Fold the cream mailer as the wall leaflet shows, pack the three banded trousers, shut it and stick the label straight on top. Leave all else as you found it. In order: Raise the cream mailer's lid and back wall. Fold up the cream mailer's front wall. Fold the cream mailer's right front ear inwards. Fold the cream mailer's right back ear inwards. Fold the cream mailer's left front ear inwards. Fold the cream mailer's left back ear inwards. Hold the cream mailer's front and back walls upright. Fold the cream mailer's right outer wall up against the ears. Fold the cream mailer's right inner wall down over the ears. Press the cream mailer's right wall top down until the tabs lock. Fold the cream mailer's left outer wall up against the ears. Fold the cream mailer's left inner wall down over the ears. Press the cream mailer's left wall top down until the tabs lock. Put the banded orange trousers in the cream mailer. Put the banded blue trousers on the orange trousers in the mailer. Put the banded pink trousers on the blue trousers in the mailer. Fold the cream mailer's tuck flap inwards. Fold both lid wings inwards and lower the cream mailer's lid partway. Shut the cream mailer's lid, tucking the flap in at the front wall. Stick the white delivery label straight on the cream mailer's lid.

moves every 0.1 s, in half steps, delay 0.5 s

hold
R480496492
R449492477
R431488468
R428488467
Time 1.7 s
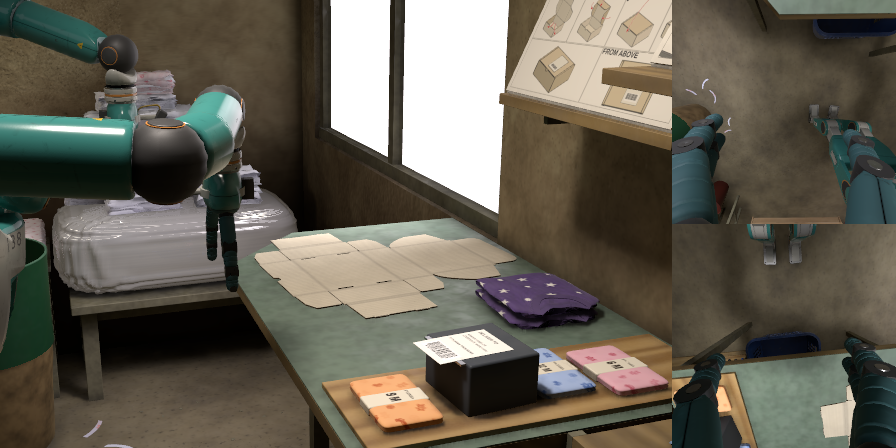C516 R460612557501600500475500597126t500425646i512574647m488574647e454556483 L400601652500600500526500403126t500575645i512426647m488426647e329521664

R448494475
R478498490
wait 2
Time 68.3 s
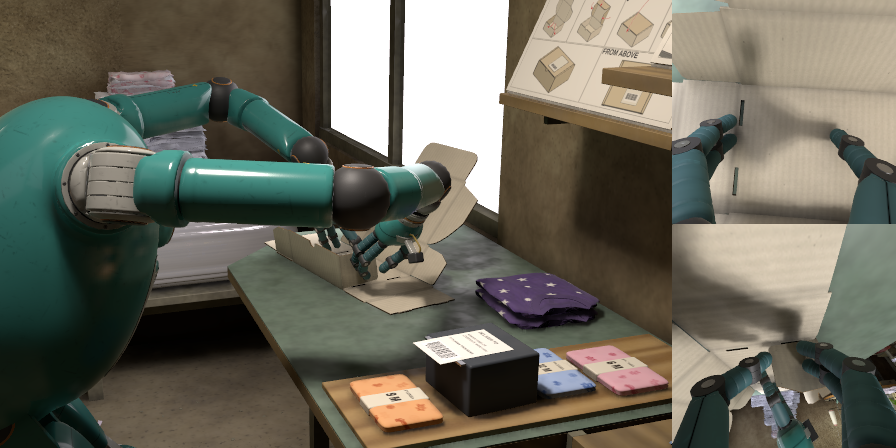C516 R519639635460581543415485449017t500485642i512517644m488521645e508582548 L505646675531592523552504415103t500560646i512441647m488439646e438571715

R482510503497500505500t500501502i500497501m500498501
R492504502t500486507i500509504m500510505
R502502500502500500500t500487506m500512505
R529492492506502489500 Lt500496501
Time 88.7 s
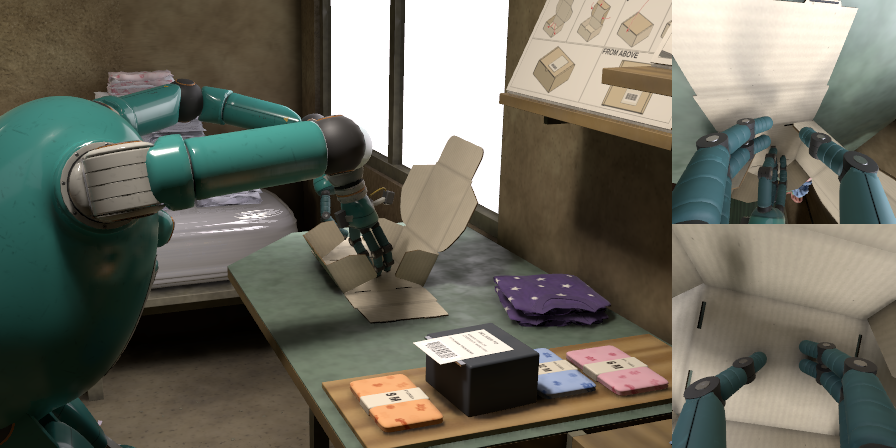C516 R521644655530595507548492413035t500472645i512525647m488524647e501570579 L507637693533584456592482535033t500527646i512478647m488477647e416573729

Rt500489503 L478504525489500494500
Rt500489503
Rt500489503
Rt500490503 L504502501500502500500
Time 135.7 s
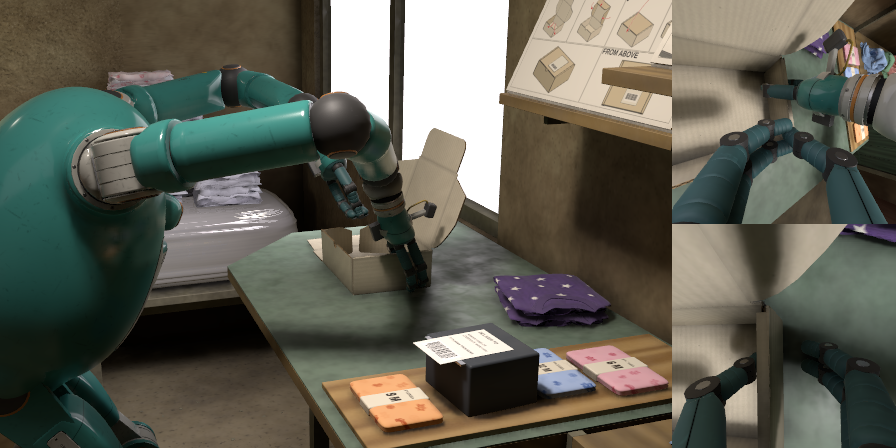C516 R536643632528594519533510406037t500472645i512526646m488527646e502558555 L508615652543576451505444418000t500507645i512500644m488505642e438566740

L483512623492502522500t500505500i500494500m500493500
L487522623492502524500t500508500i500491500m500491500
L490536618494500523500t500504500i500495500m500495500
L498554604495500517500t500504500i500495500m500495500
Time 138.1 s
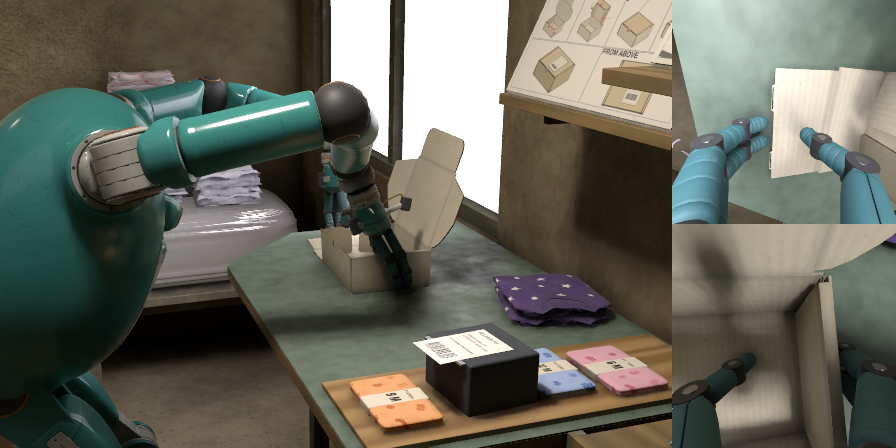C516 R529644640538593498525488404067t500460644i512545647m488544647e502557575 L502646715507598479529478407034t500526646i512475646m488475646e428573748

Rt500484501 L503504493461502489500i500507500m500508500
Rt500483501 L503504493459502489500i500508499m500509500
Rt500482501 L503504493459502488500i500510499m500511499
Rt500481501 L505504493459502488500i500511499m500512499e476532511
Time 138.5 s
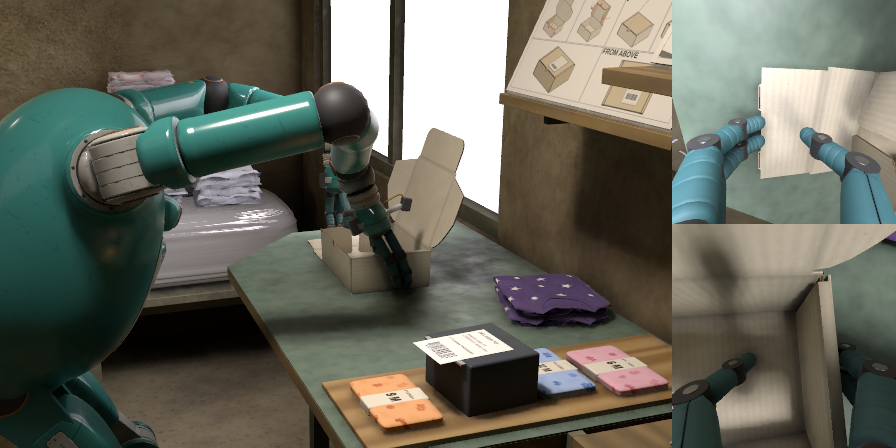C516 R529644640537593499525489404067t500460645i512545647m488545647e502557574 L503645712509596474529472408040t500526646i512470647m488469647e428574748

Rt500480500 L504500491461500487500i500512499m500513499
Rt500479500 L506496487465500488500i500512498m500513499
Rt500478499 L507492484472502491500i500513498m500515498
L509486482476502492500i500515497m500516498
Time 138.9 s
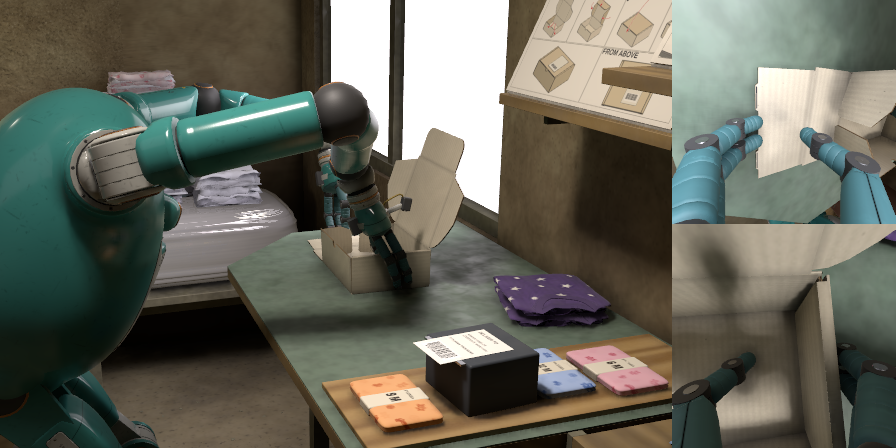C516 R529644640537593499525489404068t500460645i512545647m488545647e502557574 L503643713515586451525448418040t500526646i512469647m488469647e421580752

Rt500477499 L508478478i500516497m500517497
R496524501t500478499 L508476480i500515497m500517497
L510474478i500514497
Rt500482499 L510476476498502500500m500512497
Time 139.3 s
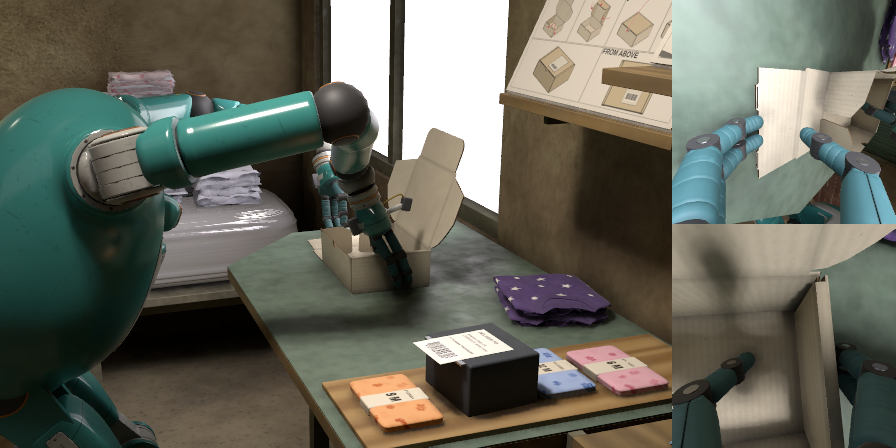C516 R529643640537593499525489404069t500459645i512545647m488545647e502557574 L502642715521573435522432430040t500526646i512469648m488469648e417584754

Rt500483499 L509478474502502502500i500507499m500508497
Rt500484499 L509480474507500503500i500502500m500503498
Rt500485499 L510482476507500503500i500498502m500499500
Rt500486500 L508482478507502503500i500495503m500497501
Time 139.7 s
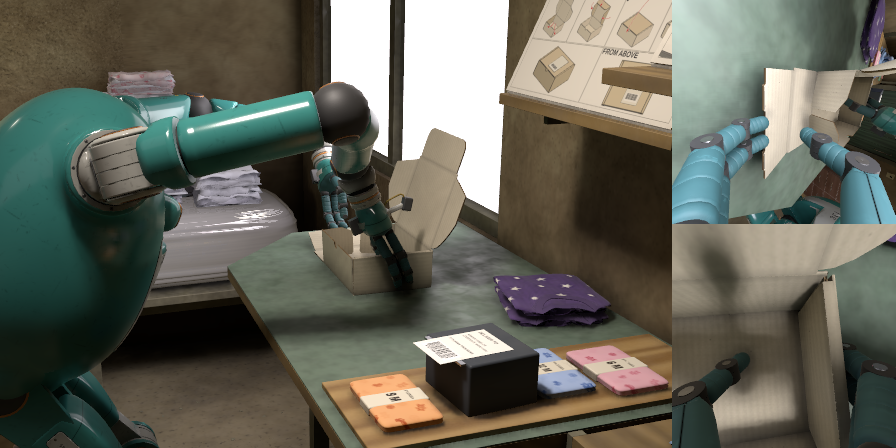C516 R529643640538593499524489404075t500453645i512545647m488545647e502557574 L502637714522569432521428434030t500526646i512479645m488479646e416583754

Rt500487500 L508484480507502503500i500493503m500496501
Rt500488500 L509486482507500503500i500493502m500495501
Rt500488500 L506494489i500493502m500495501
Rt500489500 Li500493502
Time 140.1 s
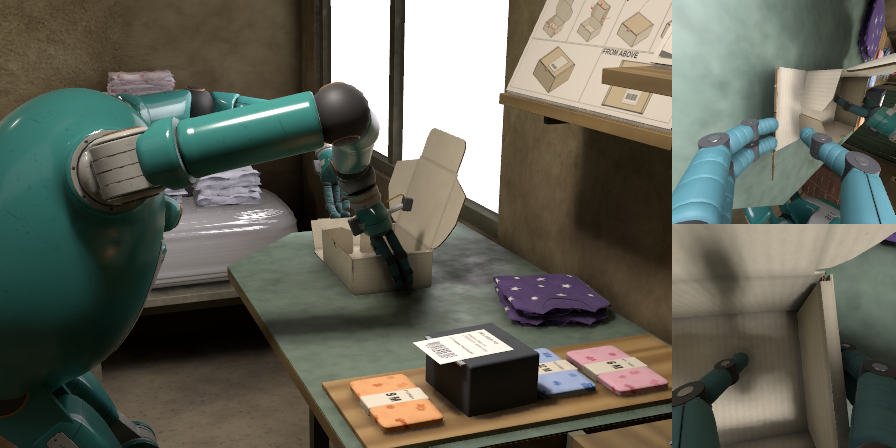C516 R529643640537593499524490404076t500452645i512545647m488545647e502557574 L504632709520574436522432430024t500526646i512485643m488485644e418579753

Lm500498500
Rt500490500 L502502498i500495501m500498500
Rt500490500
Rt500491500 Li500496501
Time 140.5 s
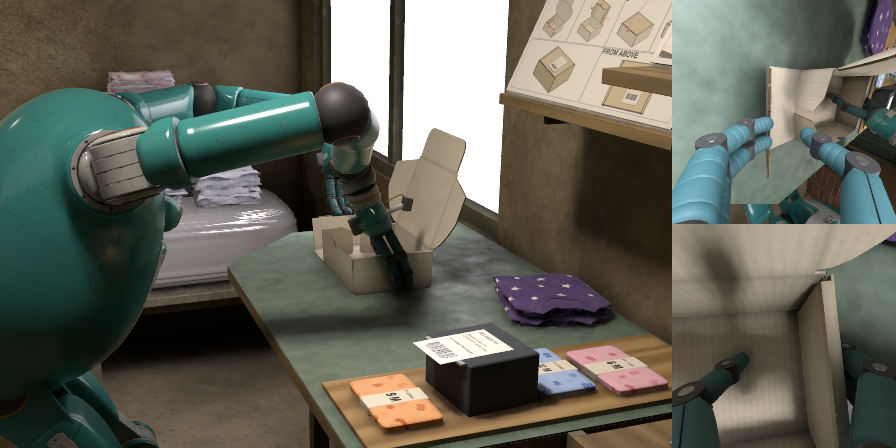C516 R529643640537593500524490404075t500452645i512545647m488545647e502557574 L505629706519577440523437426031t500526646i512479646m488478646e420577752

Rt500497501i500496500m500497500
Rt500509500i500490499m500490499 L502502500i500498501m500502500
Rt500513499i500487499m500487499 L499496515
Ri500489499 L494490532498502500500i500499501m500503499
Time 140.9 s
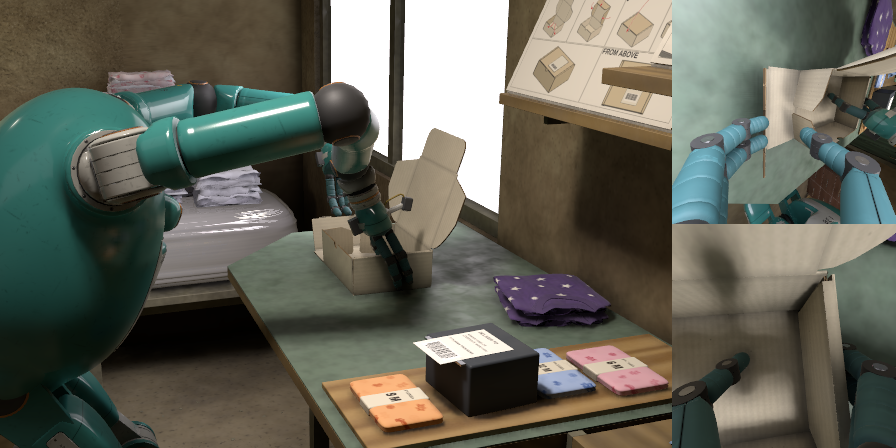C516 R529643640537593500525490404074t500453645i512545647m488545647e502557574 L505629706519577440523437426035t500526646i512475647m488474647e420577753

Ri500489499 L490508545m500504499
Rt500506501i500492500m500491500 L487536551i500502500m500502500
Rt500502501i500494500m500494500 L491554540i500502499e493514503
Rt500501501i500495500m500495500 L496558523i500502499m500499500
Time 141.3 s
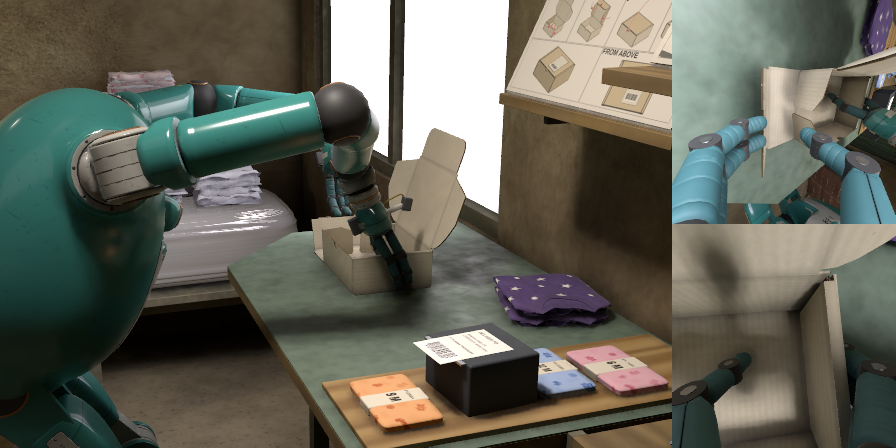C516 R529644641537593500525490404070t500456645i512542646m488543646e502557574 L504628708519577440523437426037t500526646i512473647m488472647e420576753

Rt500499501i500496500m500495500 L504552499
Rt500498501m500496500 L508544480
Ri500497500 L513528463
Rt500497501m500497500 L516514454
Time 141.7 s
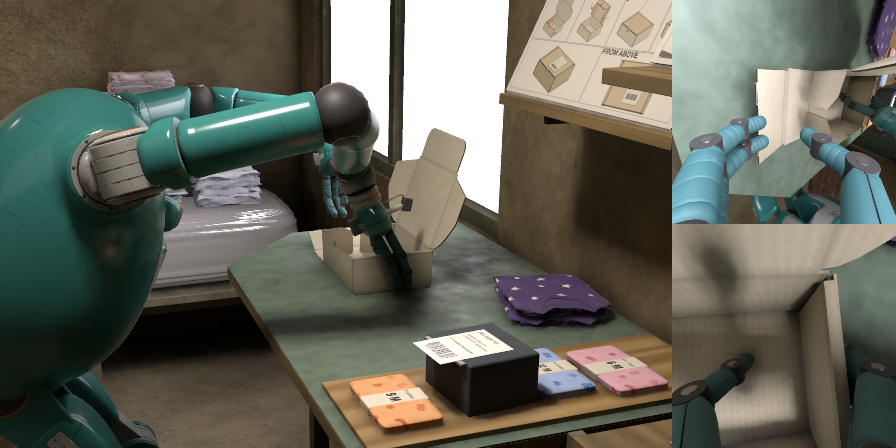C516 R529644640537593499525489404066t500458645i512542646m488542646e502557574 L502634717518577439522436426035t500526646i512474647m488476647e417578754

L517504450
L516500454
Ri500498500 L515500460
L514500467
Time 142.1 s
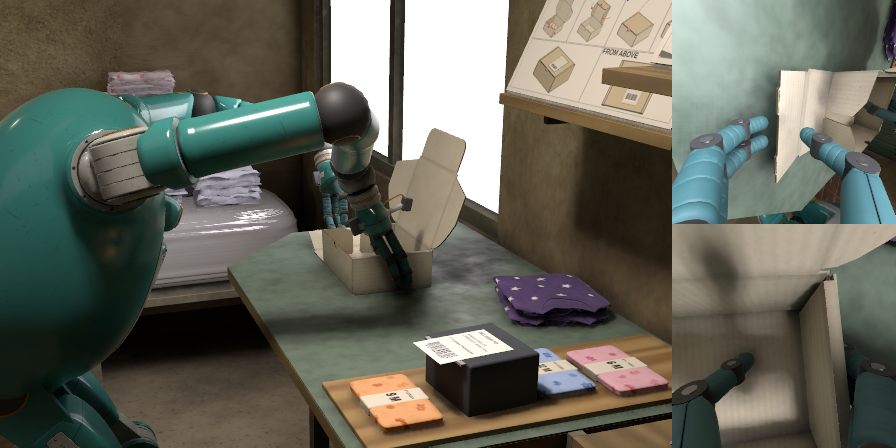C516 R529644640537593499525489404067t500458645i512542647m488542647e502557574 L503643713518577439522436426035t500526646i512475647m488475646e419583753

Rt500496501 L510498469
L509496474m500501500
Rm500497500 L508492478i500501500
L508488478
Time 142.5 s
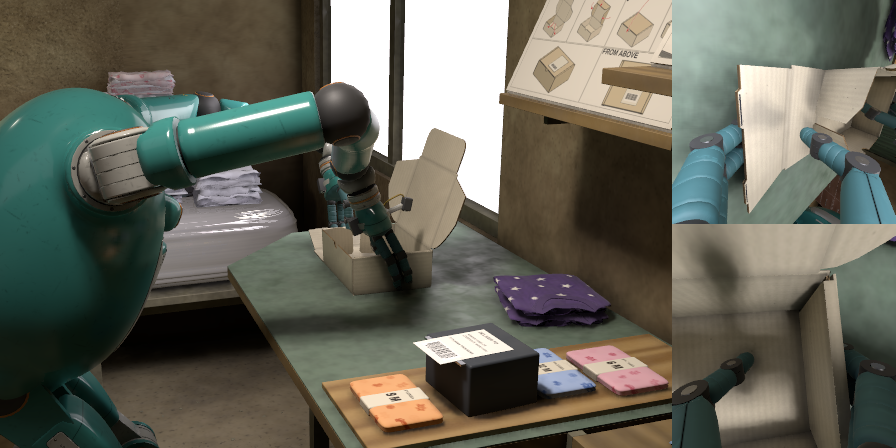C516 R529644640537593499525489404067t500458645i512542647m488542647e502557574 L506643703518577439522436426035t500526646i512475647m488474646e423583751

L508486480502500502500i500502500m500502500
L508482480509500502500
L507470484522500498500i500503499m500503500
L508458486533498492500i500504499m500504500
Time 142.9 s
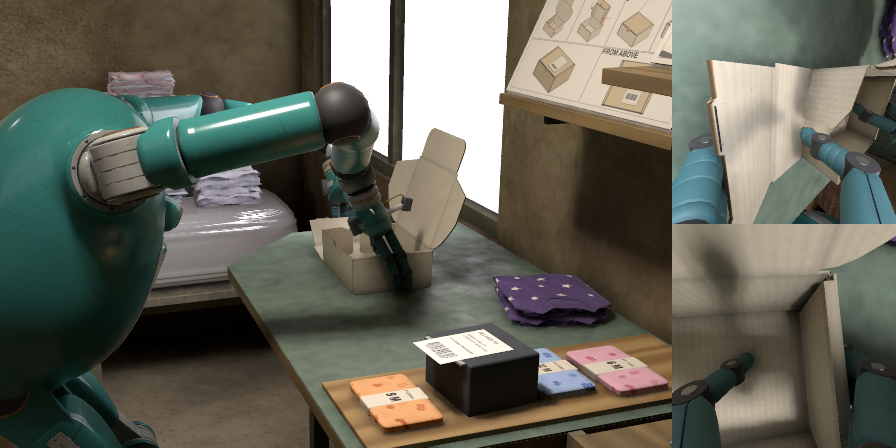C516 R529644640537593499525489404067t500458645i512542647m488542647e502557574 L508642697519577439522436426036t500526646i512474647m488474647e425583750

L513462481538496485500
L519472474537496481500t500503500i500501499m500500499e517446484
L524482465535494479500t500505500i500498499m500497499
L527488458533494481500t500503500i500499499m500498499
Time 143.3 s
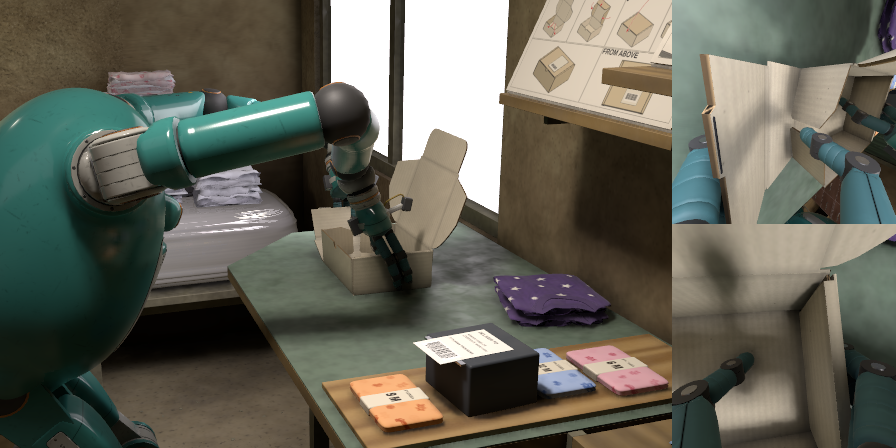C516 R529644640537593499525489404067t500458645i512542647m488542647e502557574 L509638694518582446522443421036t500526646i512473647m488473647e428579748

L526492454526494485500t500509500i500491500m500490500
L526492454516496487500t500503500i500496500m500494500
L521492459502502487500t500510500i500488500m500486500
L514490469486506490500t500503500i500495500m500492500
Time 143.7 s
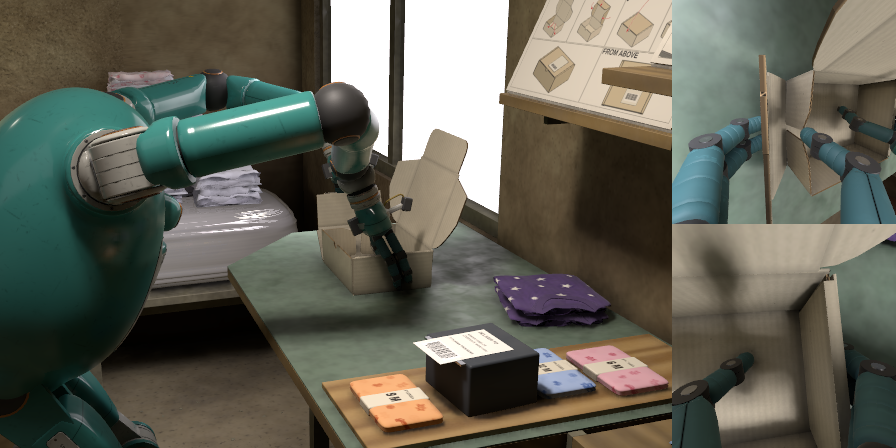C516 R529644640537593499525489404067t500458645i512542647m488542647e502557574 L513631689532590470519463409039t500529646i512472647m488473647e431567745

L505488485466514492500t500511500i500487499m500485499
L500484498448520492500t500516500i500481499m500479498
L496482511439522491500t500518500i500477498m500478498
L494486520439524487500i500482498m500491500
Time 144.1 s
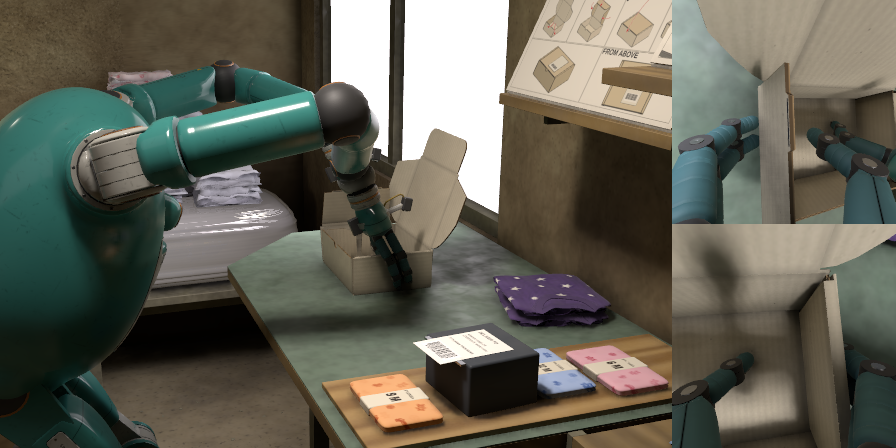C516 R529644640537593499525489404067t500458645i512542647m488542647e502557574 L518629679542589482517473405054t500535646i512463647m488464647e438564739

L495492525438522485500i500490498m500501501
L493498530436522486500i500498500m500506502
L492502530436522484500i500507502m500507502
L492506530435522482500i500510502m500506501
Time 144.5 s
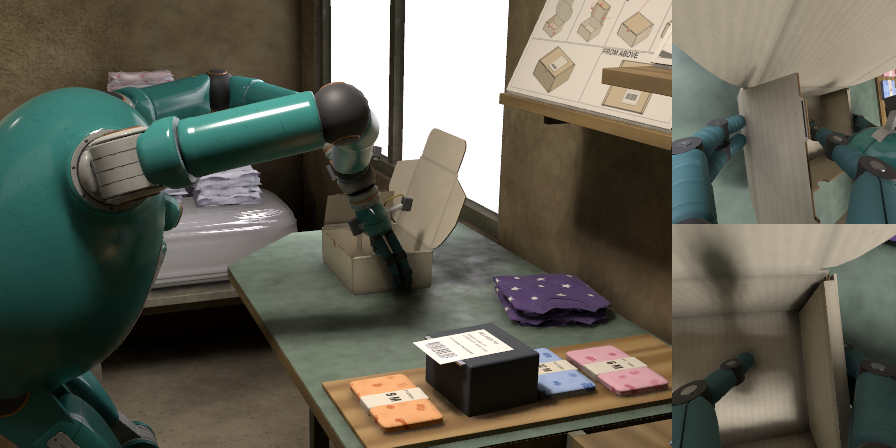C516 R529644640537593499525489404067t500458645i512542647m488542647e502557574 L517625677542574448504442419092t500551646i512442646m488442646e430573747

L492508532437522480500i500509502m500505501
L492508534439520479500m500505500
L496510521459512486500t500499500i500507501m500505500
L501514504483506495500t500495500i500509500m500507500
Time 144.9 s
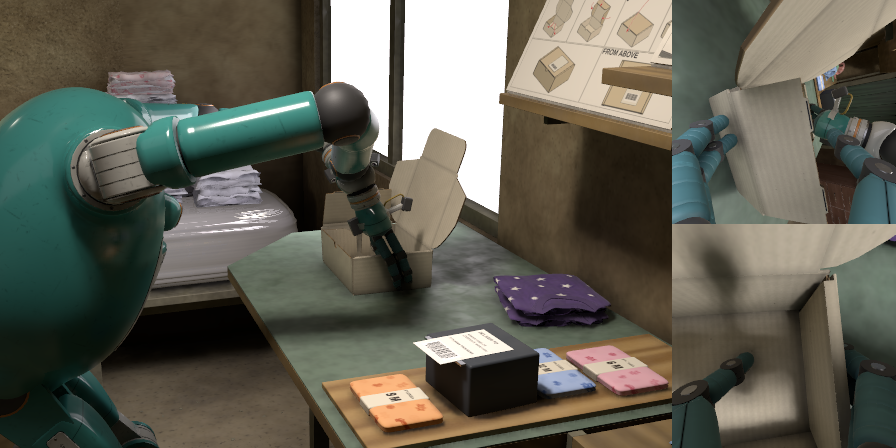C516 R529644640537593499525489404067t500458645i512542647m488542647e502557574 L516622682538538416485413454102t500557646i512435645m488441646e421596750

L503514495t500490500i500512500m500510500
L505514495t500491500i500512500m500507500
L506514499t500493500i500512500m500511500
L506512499t500495500i500508500m500507500
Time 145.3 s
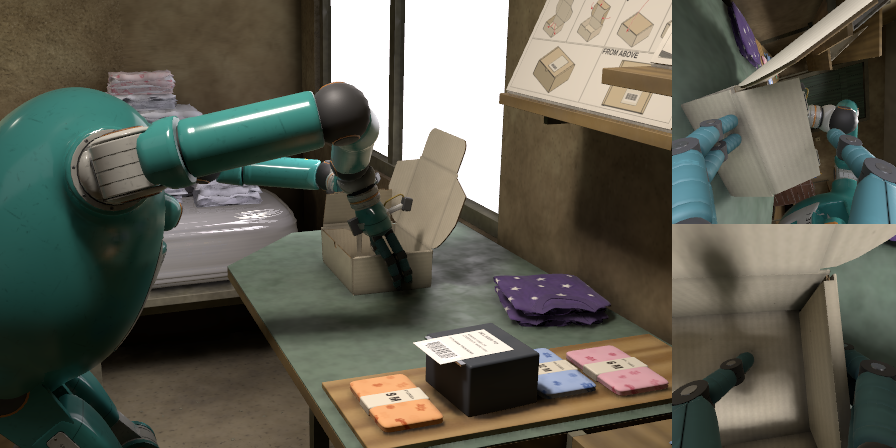C516 R529644640537593499525489404067t500458645i512542647m488542647e502557574 L514623688529498404470405493095t500557646i512443647m488446647e423614741

L506510499500500500500t500494500
L504508499504500501500t500493499i500505500m500505500
L503504495513496504500t500493499i500505500m500504500
L504500491524492508500t500499500i500505500m500505500
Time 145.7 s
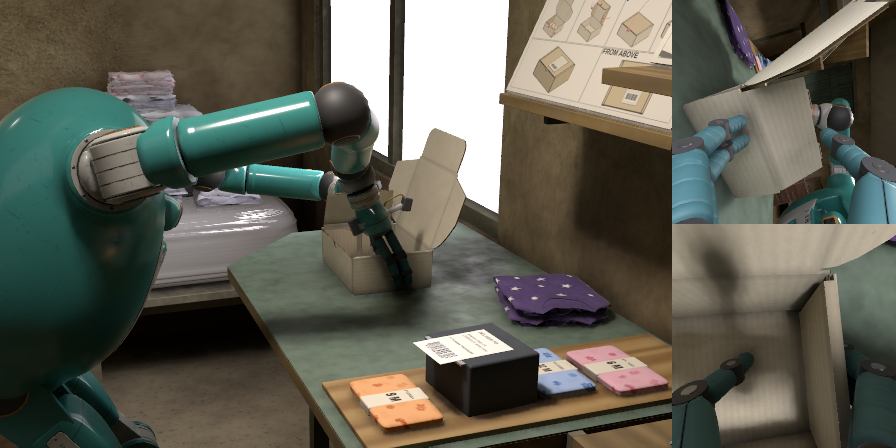C516 R529644640537593499525489404067t500458645i512542647m488542647e502557574 L515625688528496404469405495075t500547646i512455646m488455647e425616739

L504498489531490510500t500494499i500510499m500509499e482454536
L504496489531490510500t500488498i500513498m500512498e486448533
L503498493520492506500t500486498i500512499m500512498
Lt500502501i500495501m500495501
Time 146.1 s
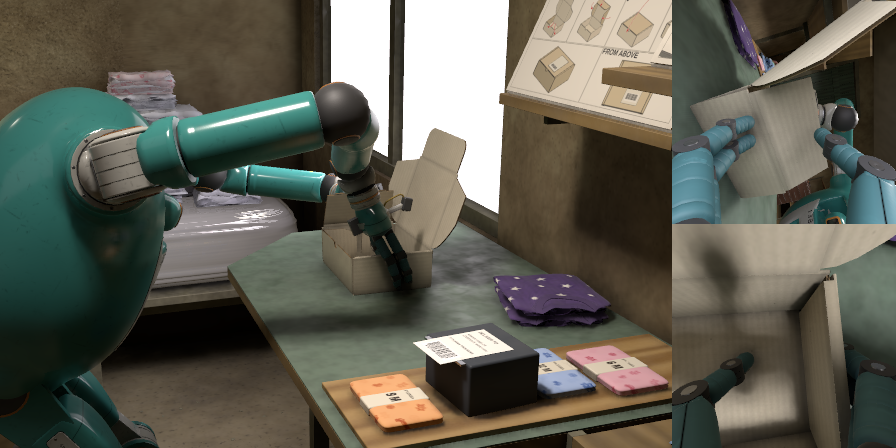C516 R529644640537593499525489404067t500458645i512542647m488542647e502557574 L515627687529501404471405490061t500540645i512461646m488462647e425615740

L502502500i500490502m500490502
Li500488502m500488502
Li500492501m500495500
Lt500503500i500499500m500500499
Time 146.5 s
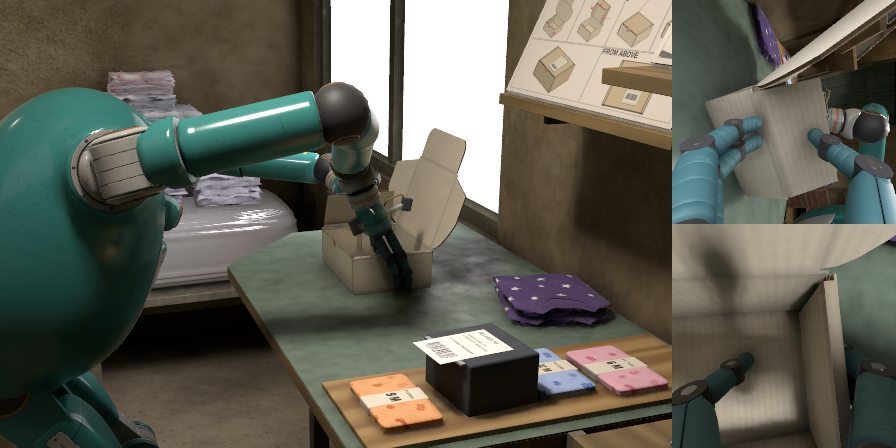C516 R529644640537593499525489404067t500458645i512542647m488542647e502557574 L516627686535522409478407470040t500530644i512472645m488472645e421606746

L502504502
L504504501i500503499m500501500
hold
hold
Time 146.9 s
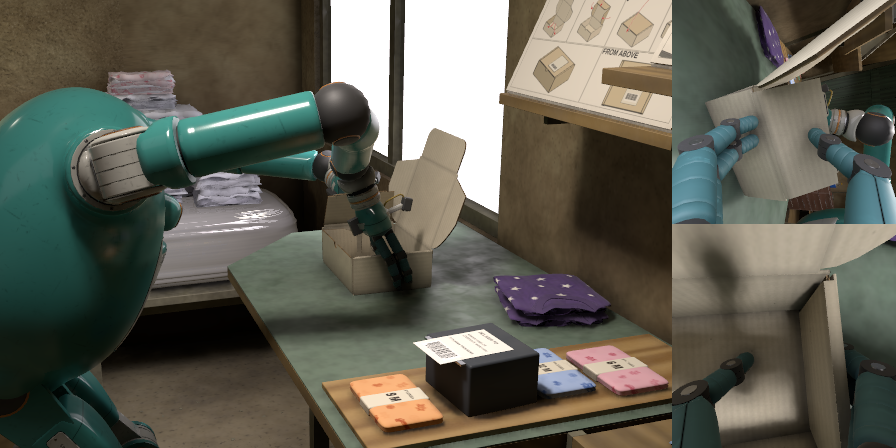C516 R529644640537593499525489404067t500458645i512542647m488542647e502557574 L516627685535522409478407469057t500536645i512462647m488462647e421606746

Li500501500
hold
L502502498508498500500t500499500m500501500
L503504495521494504500t500496500i500503500m500503500
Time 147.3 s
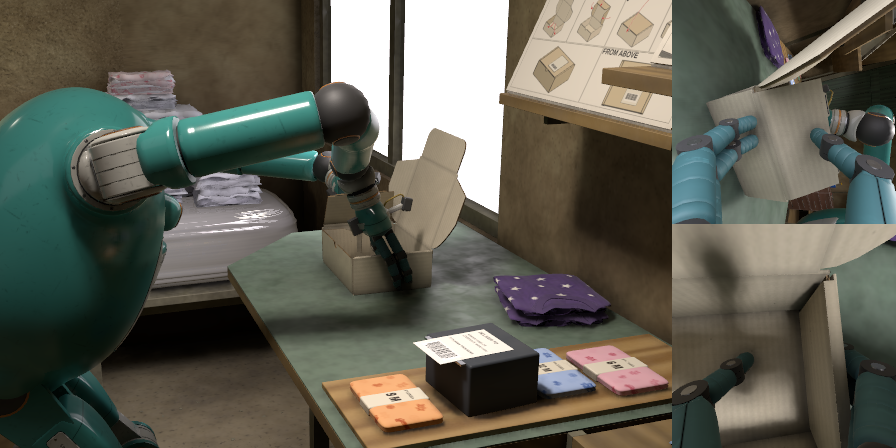C516 R529644640537593499525489404067t500458645i512542647m488542647e502557574 L516627686535522409478407469057t500538645i512464646m488464647e422606746

L503506495532490506500t500492499i500506499m500506499
L505508493536488509500t500490499i500507499m500507499
L506508491539486513500
L506508491539486513500t500492499i500506500m500506500
L506508489541486512500t500493499i500506500m500506500
L508508488545484514500t500493499i500506500m500506500
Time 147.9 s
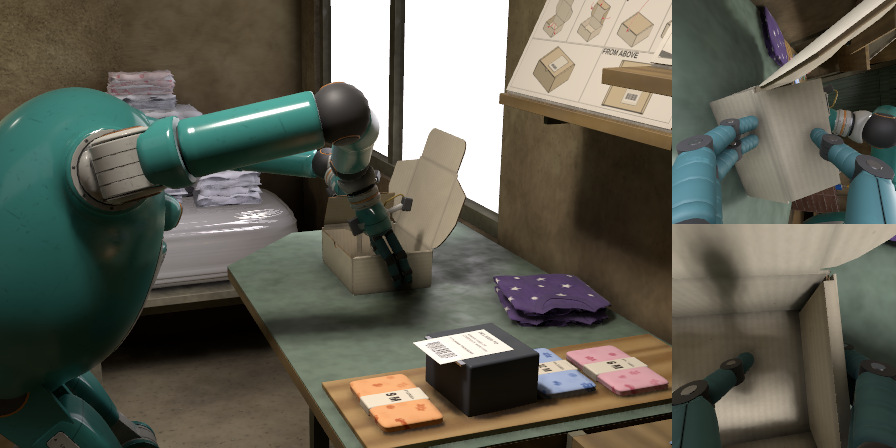C516 R529644640537593499525489404067t500458645i512542647m488542647e502557574 L516628685538532413481411459054t500537645i512465646m488465647e421600749

L508508488548482515500t500493499i500505499m500506499
L510514486548482517500t500502502i500498501m500498501
L510520486550482517500t500504502
L510522488550482515500t500506502e563448445
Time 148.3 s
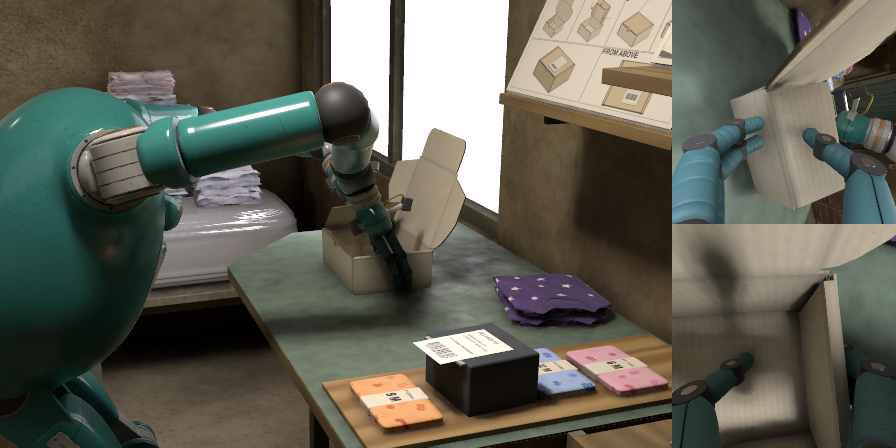C516 R529644640537593499525489404067t500458645i512542647m488542647e502557574 L517629683542558430493425434039t500528644i512472646m488472646e424585750

L509524492541484512500e555460447
L505522495528488509500e538484462
L506524501517492505500e526500475
L505534505511496504500e519506482
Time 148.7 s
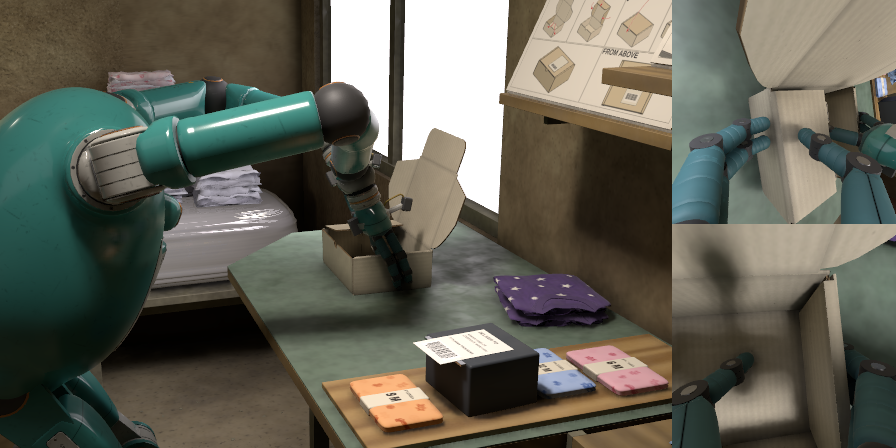C516 R529644640537593499525489404067t500458645i512542647m488542647e502557574 L518631681541582460509453412032t500525645i512476646m488476646e434570744

L508534511509496504500e515506485
L507530513511496504500t500499500e514510487
L505526515511496504500t500498500
L505524513509496504500t500497500
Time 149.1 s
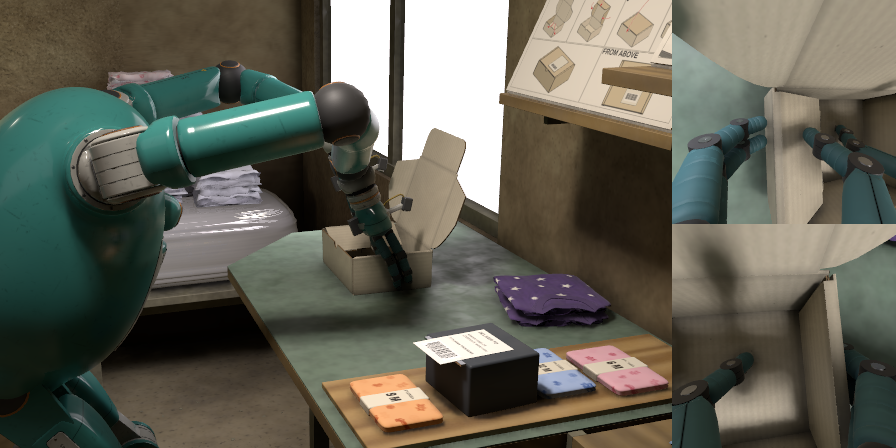C516 R529644640537593499525489404067t500458645i512542647m488542647e502557574 L519635680537592487521478405039t500530646i512474646m488474647e443565735

L506516509507498503500t500496499
L503510506504498501500
Lt500496499
Lt500495499
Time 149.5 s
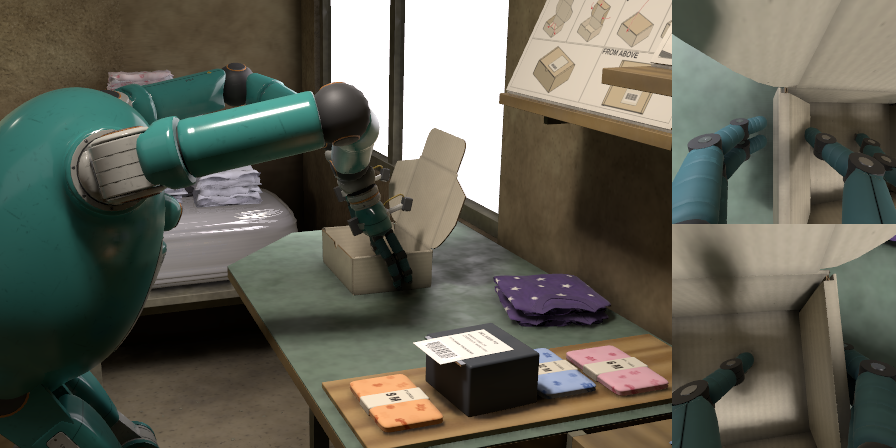C516 R529644640537593499525489404067t500458645i512542647m488542647e502557574 L520641682535593495524486404041t500531646i512474646m488474647e446566733

L503504504
Lt500499500i500505500m500505500
hold
Lm500505500
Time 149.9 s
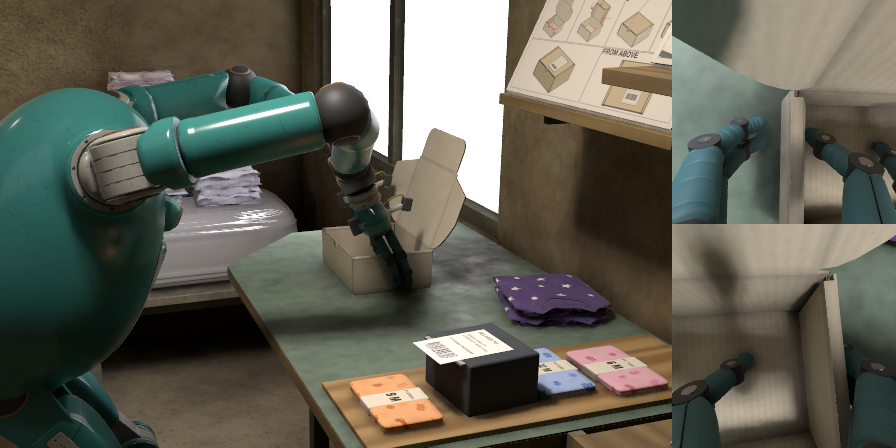C516 R529644640537593499525489404067t500458645i512542647m488542647e502557574 L520644684534594500525490404040t500530646i512474646m488474647e447567731

Lt500499500i500505500m500505500
Li500505500m500505500
Lm500505500
Li500505500m500505500
Li500505500m500505500
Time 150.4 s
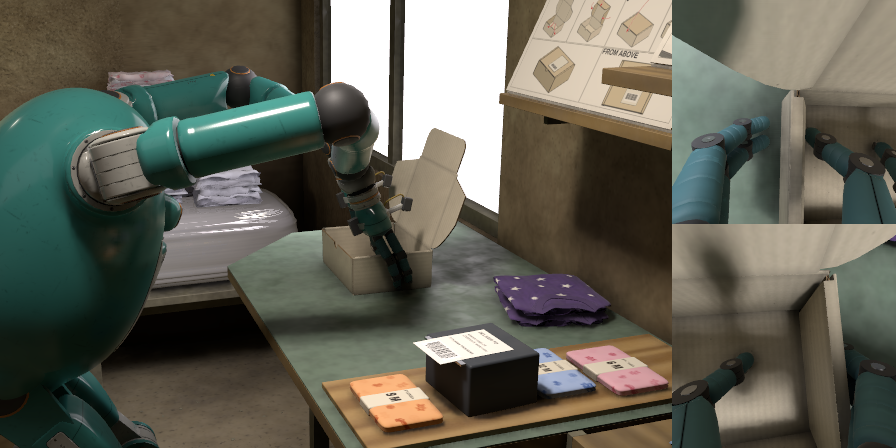C516 R529644640537593499525489404067t500458645i512542647m488542647e502557574 L521644684534594500526490404036t500531646i512478646m488478647e447567731

Lm500505500
Li500505500m500505500
Li500505500m500505500
Li500505500m500505500
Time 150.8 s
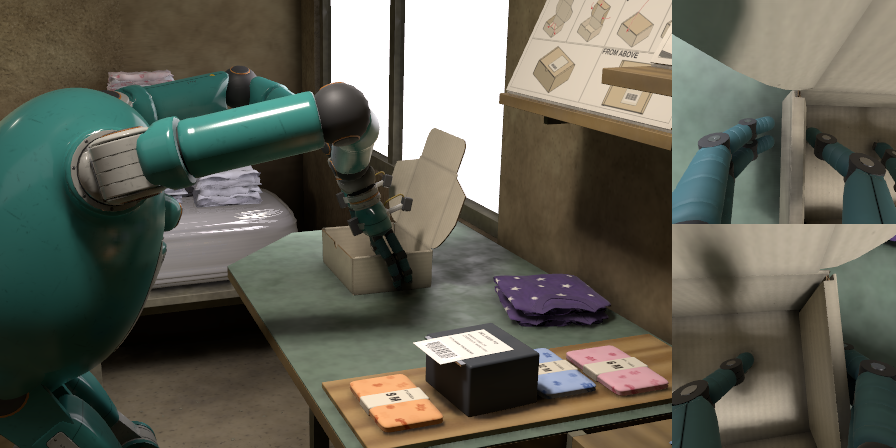C516 R529644640537593499525489404067t500458645i512542647m488542647e502557574 L520644684534594500526490404032t500532646i512483646m488483647e447567731

Li500505500m500505500
Li500505500m500506500
Li500505500m500501500
Lt500486496i500508496m500509495
